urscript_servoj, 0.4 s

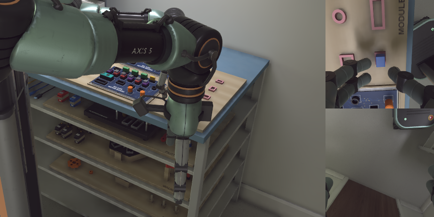R joints -24 88 132 72 -74 -46, 328 -370 1069, 0 0 -100, 0 100 0, 126, tips 0 -75 146, 12 74 147, -12 74 147. L joints -15 -1 106 -1 -91 54, 335 233 851, 0 0 -100, -59 -81 0, 22, tips 0 20 145, 12 -20 147, -12 -19 147. Torso joints 877. Base. Camera 266 -969 1584, 4 83 -55, 100 0 6
servoj([-0.4260, 1.5285, 2.3045, 1.2481, -1.2854, -0.7996]) # right
rq_move(0) # right
set_thumb([0.000, -0.075, 0.146]) # right
set_index([0.012, 0.074, 0.147]) # right
set_middle([-0.012, 0.074, 0.147]) # right
servoj([-0.2571, -0.0163, 1.8498, -0.0186, -1.5893, 0.9341]) # left
rq_move(210) # left
set_thumb([0.000, 0.020, 0.145]) # left
set_index([0.012, -0.020, 0.147]) # left
set_middle([-0.012, -0.019, 0.147]) # left
set_torso([0.877])
set_base([0.000, 0.000, 0.0000])

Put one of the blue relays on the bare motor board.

servoj([-0.4212, 1.5171, 2.3044, 1.2440, -1.2964, -0.8034]) # right
servoj([-0.2468, -0.0224, 1.8031, -0.0192, -1.5516, 1.0463]) # left
rq_move(209) # left
set_index([0.012, -0.019, 0.146]) # left
